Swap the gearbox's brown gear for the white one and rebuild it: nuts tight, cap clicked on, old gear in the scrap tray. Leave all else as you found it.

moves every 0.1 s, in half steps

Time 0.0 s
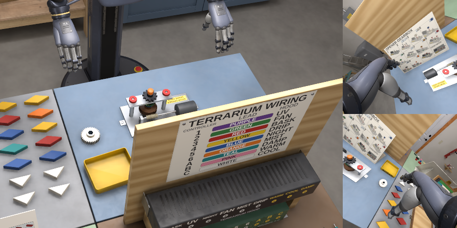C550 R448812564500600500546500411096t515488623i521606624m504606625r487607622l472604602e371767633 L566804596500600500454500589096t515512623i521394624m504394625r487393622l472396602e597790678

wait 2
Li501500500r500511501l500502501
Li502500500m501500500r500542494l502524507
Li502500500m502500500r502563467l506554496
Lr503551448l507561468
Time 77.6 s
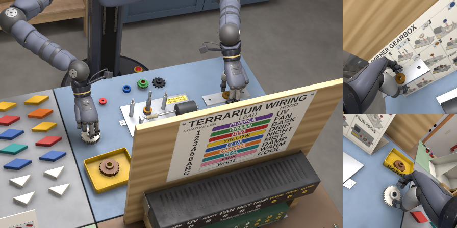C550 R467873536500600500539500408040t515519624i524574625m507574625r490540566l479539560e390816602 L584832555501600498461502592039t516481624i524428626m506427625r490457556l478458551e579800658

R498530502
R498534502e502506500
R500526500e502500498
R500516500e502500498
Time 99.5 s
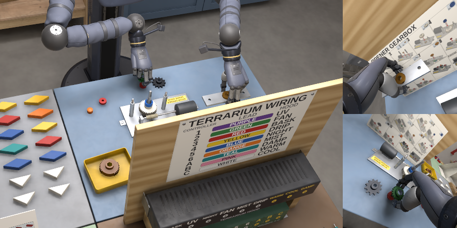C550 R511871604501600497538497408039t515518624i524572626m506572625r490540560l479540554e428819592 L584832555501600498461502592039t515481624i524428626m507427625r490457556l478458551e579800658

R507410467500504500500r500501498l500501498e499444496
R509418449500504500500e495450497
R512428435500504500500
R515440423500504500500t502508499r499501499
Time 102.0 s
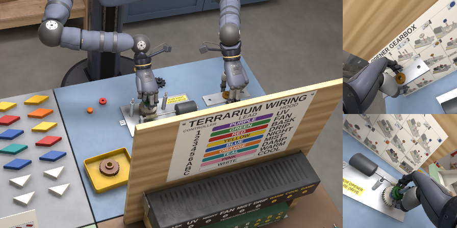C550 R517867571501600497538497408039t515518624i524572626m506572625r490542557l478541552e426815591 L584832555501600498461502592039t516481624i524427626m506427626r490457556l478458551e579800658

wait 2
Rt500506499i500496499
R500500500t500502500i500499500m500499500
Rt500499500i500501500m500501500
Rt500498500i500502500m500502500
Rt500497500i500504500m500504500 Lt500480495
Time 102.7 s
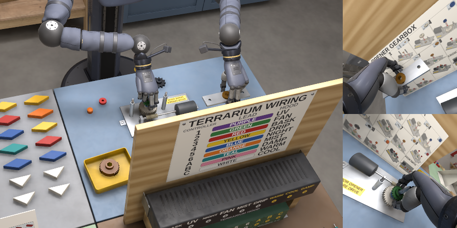C550 R517868571501600497538497408043t515516624i524573626m506574625r490542557l478541552e426815591 L584832555501600498461502592039t517481624i524427626m506428626r490457556l478458551e579800658

Rt500496500i500505500m500505500
Rt500494500i500509500m500508500r500499504l500499502
Rt500497500i500507500m500506500l501498503
Ri500504500l501499505
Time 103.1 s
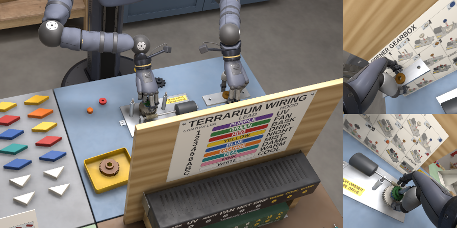C550 R517868571501600497538497408055t515511624i524581626m506581625r490541560l478540554e426815591 L584832555501600498461502592039t516481624i524428626m506427626r490457556l478458551e579800658

Rr500500502
R500494502r500500502l500500503
R500464502r500500502
R500430500r500500502l500500502
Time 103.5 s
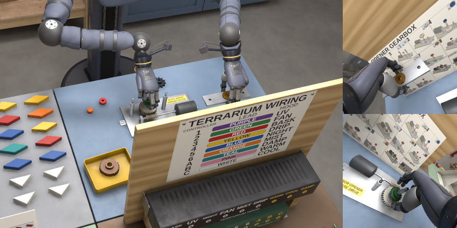C550 R518863571501600497538497408056t515511624i524582626m506582625r490541563l479539558e426814591 L584832555501600498461502592039t515481624i524428626m506427626r490457556l478458551e579800658

R500410500r500500502
R496410501e498454498 L495498503
R479432504r500499501e484464500 L472502508500502500500
R455464509502500500500r500499501e460482504 L442508514
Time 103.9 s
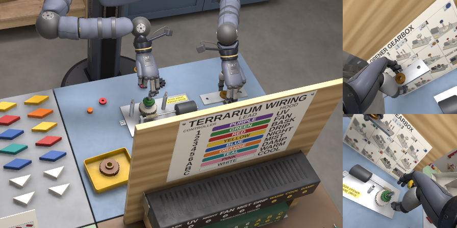C550 R515847571501600497538497408056t515511624i524582626m506582625r490541565l479539560e424806591 L580833557501600498461502592039t515481624i524428626m506427626r490457556l478458551e580801658

R426496512e430498509 L416512518
R402520515e404506518 L399514523
R394538518502500500500 L394516526
R398546518 L394518526502502500500
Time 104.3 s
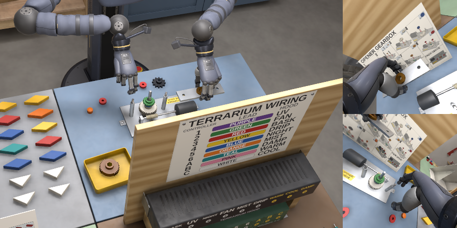C550 R497850574501600498538498408056t515511624i524582626m506582625r490540566l479539560e406807595 L561836561501600498462503592039t515481624i524428626m506427626r490457556l478458551e581803659

R406558518 L396520524
R415568516502500500500 L394522524e477502485
R428578513 L396522524500502502500
R443582510502500502500 L396524524
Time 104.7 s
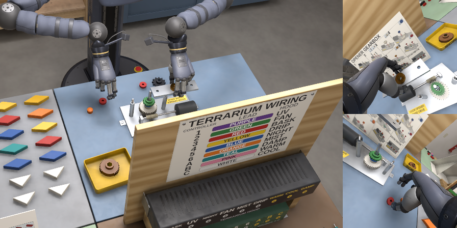C550 R477867578501600499538499408056t515511624i524582626m506582625r490540566l479539560e387812604 L536841567500600498463502593039t515481624i524428626m506427626r490457556l478458551e576805655

R466572507 L405530522
R485554503502500500500 L414534520502502500500
R496530501 L437534515
L461530512
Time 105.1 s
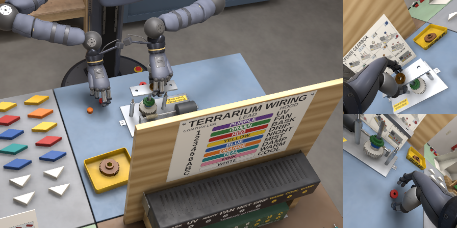C550 R473877578500600500539500408056t515511624i524582626m506582625r490540566l479539560e383816607 L519849570500600498464502593039t515481624i524428626m506427626r490457556l478458551e569809651

L482516506
L495504503
hold
hold
L500502500500498500500
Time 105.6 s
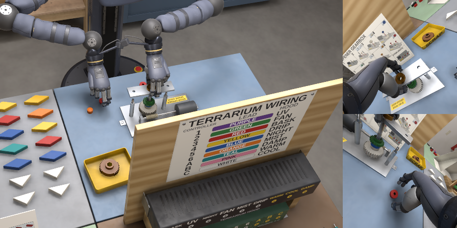C550 R473877578500600500538500408056t515511624i524582626m506582625r490540566l479539560e383816607 L518850571500600498464502593039t515481624i524428626m506427626r490457556l478458551e568810651

L500508500500494500500
L500522502
L498534502
L500536500e500510500
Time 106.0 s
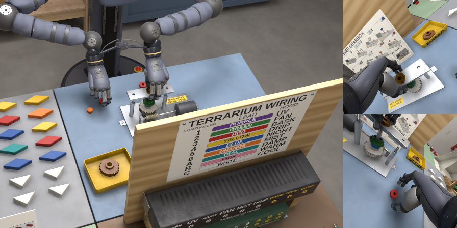C550 R473877578500600500538500408056t515511624i524582626m506582625r490540566l479539560e383816607 L518855571500600499461501592039t515481624i524428626m506427626r490457556l478458551e567813651

L500530500e500506500
L500516502e500506500
L500504502e498508500
Le500502500
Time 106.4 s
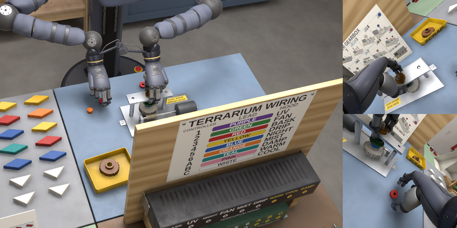C550 R473877578500600500538500408056t515511624i524582626m506582625r490540566l479539560e383816607 L518860571500600499461501592039t515481624i524428626m506427626r490457556l478458551e567814651

hold
hold
hold
hold
L500508500
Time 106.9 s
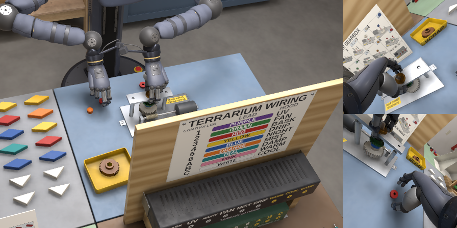C550 R473877578500600500538500408056t515511624i524582626m506582625r490540566l479539560e383817607 L518859571500600499461502592039t515481624i524428626m506427626r490457556l478458551e567814651

L500518500
L500514500
L500504500
L500500502
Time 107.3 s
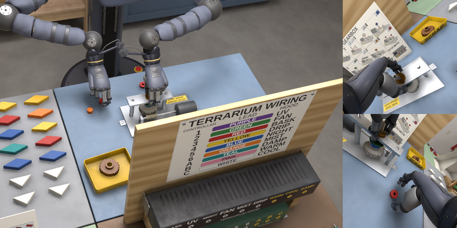C550 R473877578500600500538500408056t515511624i524582626m506582625r490540566l479539560e383817607 L518862571500600498461502592039t515481624i524428626m506427626r490457556l478458551e567816651

L502500502
L502500502
L498502502
hold
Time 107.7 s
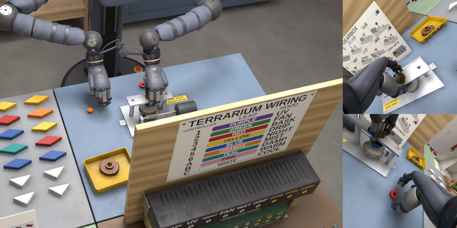C550 R474877578500600500538500408056t515511624i524582626m506582625r490540566l479539560e383817607 L518863571500600498461502592039t515481624i524428626m506427626r490457556l478458551e567816651

L498500500
hold
L502500500
Lt501481496i498510498m500510496
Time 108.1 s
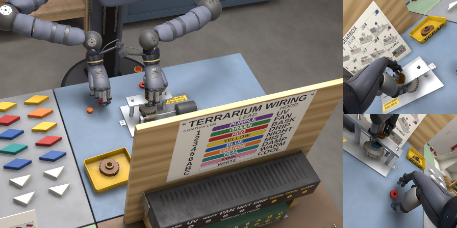C550 R473877578500600500538500408056t515511624i524582626m506582625r490540566l479539560e383817607 L518863571500600498461502592039t515481624i524428626m506427626r490457556l478458551e567816651

L502500502
L500500502
L498500502
L498500500
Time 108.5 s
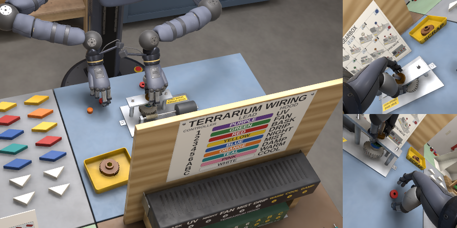C550 R473877578500600500538500408056t515511624i524582626m506582625r490540566l479539560e383817607 L518864571500600498461502592039t515481624i523427626m506428625r490457556l478458551e567816651

L500502500
hold
hold
Rt500505500i500496500m500495500 Lt500490499i500505499m500505499
Lt500501500i500501500m500501500
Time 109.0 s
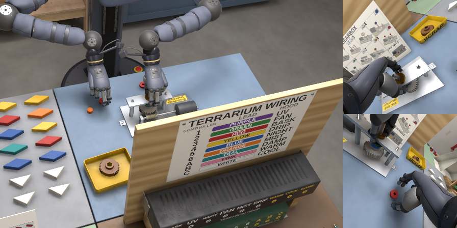C550 R473877578500600500538500408054t515512624i524581626m506581625r490540566l479539560e383817607 L518864571500600498461502592039t515482624i523427625m506428625r490457556l478458551e567816651

Rt500505500i500495500m500495500 Lt500501500i500498500m500498500
Rt500504500i500495500m500496500 Lt500502500i500497500m500497500
Rt500500499i500499500m500499500 Lt500503500i500496500m500496500
Rt500505499i499497499m500497499r500500499l500500499 Lt500507500i500492500m500492500r500501502l500501501
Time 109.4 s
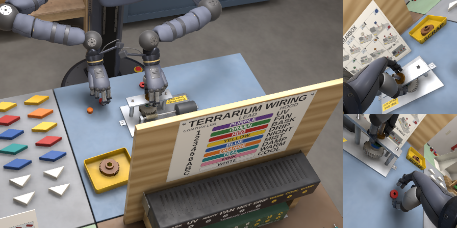C550 R473877578500600500538500408043t515517624i524576626m506575625r490540566l479539560e383817607 L518864571500600499461501592045t515484624i523424626m507424625r490457556l478458551e567816651

Rt500502500i500498500m500499500r500500501l501500500 Li500492500m500492500r500503503l501503503
Rt500503500i500496499m500498499r501500500 Lt500504500r500502506l501502505
Rt500505500i500496500m500497500r500500498l500500498 Lr500501504
Rt500500501i500501500m500500501r500500501l500500501 Lr500500503
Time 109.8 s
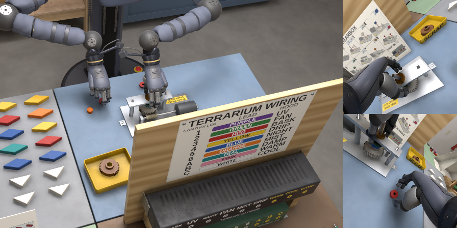C550 R473877578500600500538500408035t515522624i524572625m506573625r490540565l479539558e383817607 L517864571500600498461502592059t515490624i523417626m507417625r490460561l478461556e567816651

R500508500t500499500r500500501l500500501 L500486500r500500502l500500502
R500524500i500502500m500502500 L502458500r500500502
R500532502t500499500e502506498 L500436500r500500502l500500502
R500530502e505502497 L500426500r500500502
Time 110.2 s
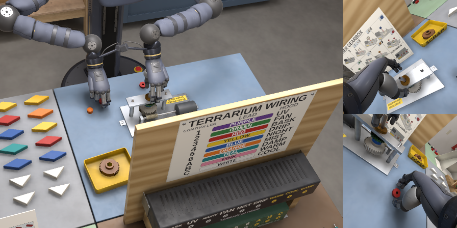C550 R473882578500600500538500408039t515520624i524574625m506574625r490540566l479539560e384818606 L518854571500600498461502592059t515490624i523417626m507417625r490460564l478461558e567813651

R502520500e502506498 L500440502i501500500r500500502l501500502
R502510500e504506499 L500470502r500500502
hold
hold
hold
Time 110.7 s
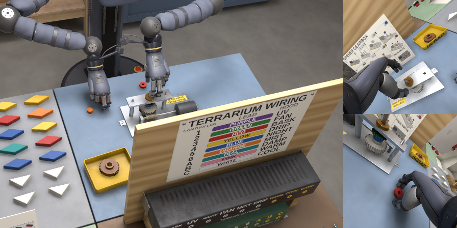C550 R474884578500600500539500408039t515520624i524574625m506574625r490540566l479539560e384818606 L518848571500600498461502592059t515490624i524417626m507417625r490460566l479461559e567809650

L500500500
hold
R500502500
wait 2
Rt500505500i500495500m500495500
hold
Rt500506500i500495500
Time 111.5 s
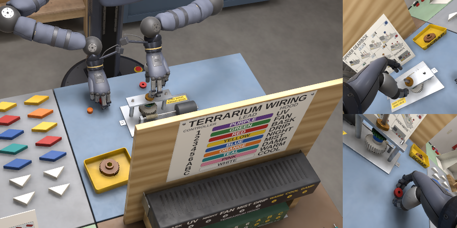C550 R474884579500600500539500408034t515521625i524570625m506571625r490540566l479539560e384818606 L518848571500600498461502592059t515490624i524417626m507417625r490460566l479461559e567809650

R500502498t500506500i500495500m500495500
Ri500495500
Rt500506500i500495500m500495500
Rt500507499i500495500m500495500
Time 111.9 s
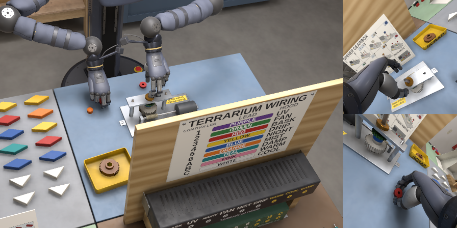C550 R474884578500600500538500408025t515525625i524564626m506565625r490540566l479539560e384818606 L518848571500600498461502592059t515490624i524417626m507417625r490460566l479461559e567809650

Rt500502499i500499500m500495500
Rt500503499i500499500m501500500
Rt501508498i499497499m500499499r500500499l500500499
Rt501513497i499495498m500497498r500500497l500500497
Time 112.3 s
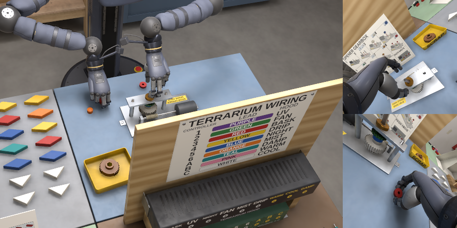C550 R474884578500600500538500408023t515526624i524564626m506564625r490540566l479539559e384818606 L518848571500600498461502592059t515490624i524417626m507417625r490460566l479461559e567809650

Rt501515497i499493498m499495498
R500496500r500500497l501500497 L515496495
R500484500t501513497r500500497l501501497 L541490489
R505458497m500495498 L569482484
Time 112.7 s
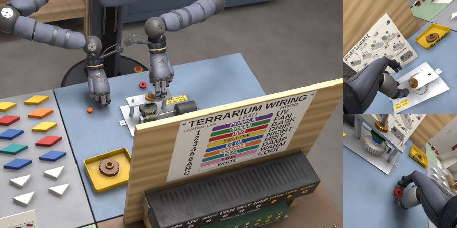C550 R474881578500600500538500408022t514527624i524564626m506564625r491540562l479540555e384818606 L523847569500600499461501592059t515490624i524417626m507417625r490460566l479461559e569808651

R513428495500504500500r499500497l500500498 L590478481
R529412488500506500500r499500497l500500498 L601474477
R546410479500506500500 L603474478
R560418470500506502500t502512497r500501497l500501498e564470461 L604474476e531480519
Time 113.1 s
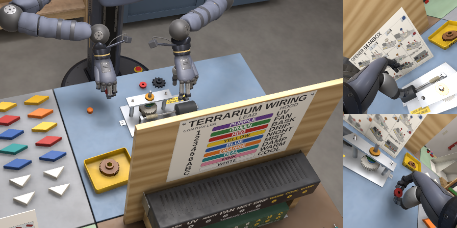C550 R479865576500600500535500406022t514527624i524564626m506564625r490540559l479540553e389813603 L542842565500600499461501592059t515490624i524417626m507417625r490460566l479461559e577807656

R573430465500506502500e579472458 L604476476
R580446462500506500500e586478462 L603474478500498500500
R580466462500506500500r500501499l500501499e587488468 L601476477
R567486468498506500500e573492477 L597476476500500500500
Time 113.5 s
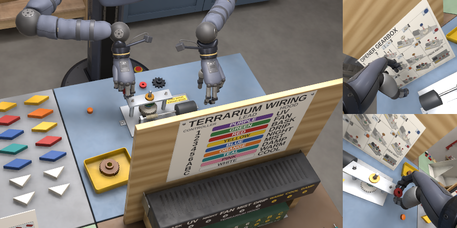C550 R498853567499600500530500405022t515527624i524564626m506564625r490541557l478541552e407809594 L567836559500600499461501592059t515490624i524417626m507417625r490460566l479461559e580803659

R546508479e546504488 L593476477
R523516489r500502499 L580478483
R507512495500502500500 L558482486500500498500
L535490491
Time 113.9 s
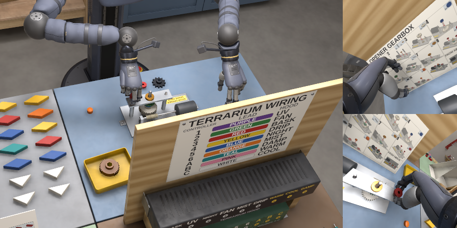C550 R502855564500600500529500404022t515527624i524564626m506564625r490543556l478542551e414809592 L583832556500600500461500592059t515490624i524417626m507417625r490460566l479461559e579800657

L515496497
hold
hold
L500500500
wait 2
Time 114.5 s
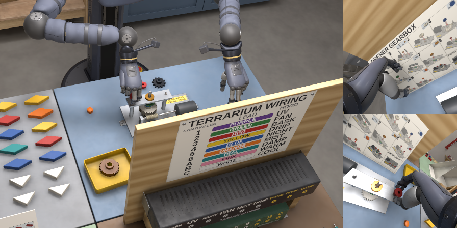C550 R502856564500600500529500404022t515527624i524564626m506564625r490543556l478542551e414809592 L584832555500600500461500592059t515490624i524417626m507417625r490460566l479461559e578800657

R500500502
R500502502
R500504502
R500506500
R500510500
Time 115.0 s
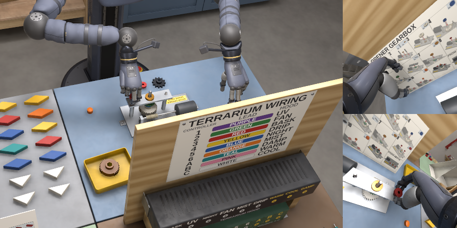C550 R502856565500600500529500404022t515527624i524564626m506564625r490543556l478542551e414810593 L584832555500600500461500592059t515490624i524417626m507417625r490460566l479461559e578800657

R500510500
R500506502
hold
hold
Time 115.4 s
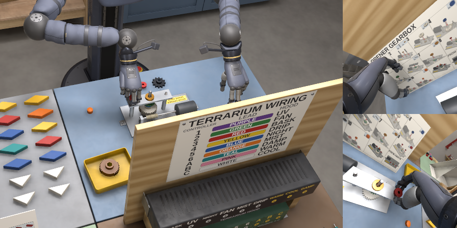C550 R502858565500600500529500404022t515527624i524564626m506564625r490543556l478542551e414811593 L584832555500600500461500592059t515490624i524417626m507417625r490460566l479461559e578800657

R500504500
R500508500500502500500
R500508500500516500500
R500502500500532500500
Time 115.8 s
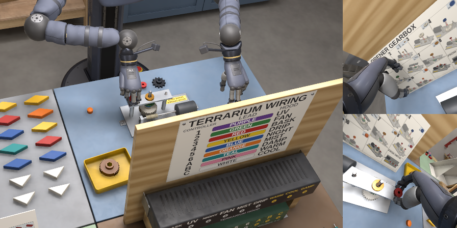C550 R502859565500600500524500403022t515527624i524564626m506564625r490543556l478542551e415811592 L584832555500600500461500592059t515490624i524417626m507417625r490460566l479461559e578800657

R500502500500538500500
R500502500500540500500
R500502500500540500500e534498495
R500502500500536500500
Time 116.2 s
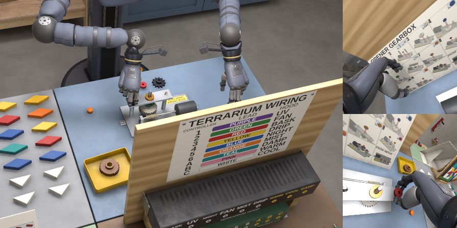C550 R502859565500600500499500400022t514527624i524564626m506564625r490543556l478542551e422812591 L584832555500600500461500592059t515490624i524417626m507417625r490460566l479461559e578800657

R500502500500522500500
hold
hold
Rt502509498i499494498m500496499
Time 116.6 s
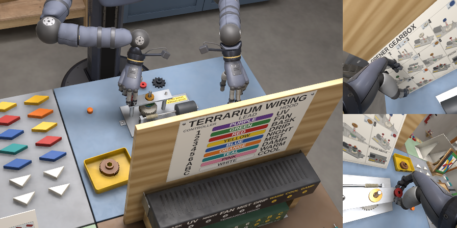C550 R502859564500600500485500401023t514526625i524564626m506564625r490543556l478542551e425812591 L584832555500600500461500592059t515490624i524417626m507417625r490460566l479461559e578800657

Rt501503500i500498500m500499500
Rt500499500i500501500m500501500
Rt500498500i500502500m500502500
Rt500497500i500504500m500503500
Rt500496500i500504500m500504500
Rt501494500i500508500m500508500r500498504l501498502
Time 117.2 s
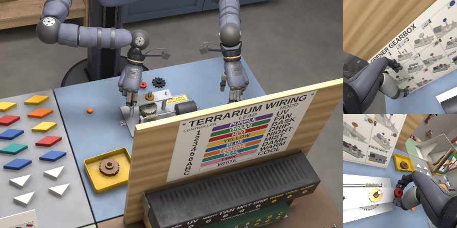C550 R502859564500600500485500401029t514524625i524568626m506567625r490543556l478542551e425812591 L584832555500600500461500592059t515490624i524417626m507417625r490460566l479461559e578800657

Rt501496500l501497503
Ri499504500r500498507l500498505
Rr500500504
R503498497r500500504l500500503
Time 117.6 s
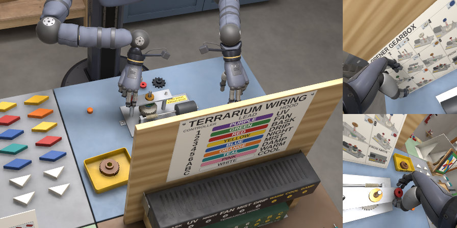C550 R502859564500600500485500401039t515520625i524574626m506574625r490541562l478539556e425812591 L584832555500600500461500592059t515490624i524417626m507417625r490460566l479461559e578800657

R515498477
R526498457r500500502l501500502
R512498445r500500502
R485500446l500500502
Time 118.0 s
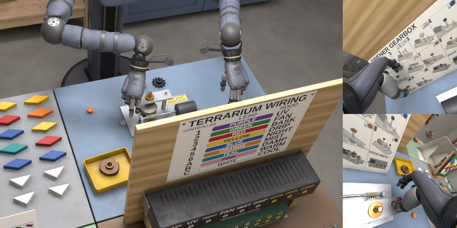C550 R506859556500600500486500401044t517515625i524574626m506574625r490541565l479539558e428812591 L584832556500600500461500592059t515490624i524417626m507417625r490460566l479461559e578800657

R458500466t499506499r500499501
R446500496t497506499l500500501e452496504
R459502530t494503499e460492504
R482502553t493498500e481496502
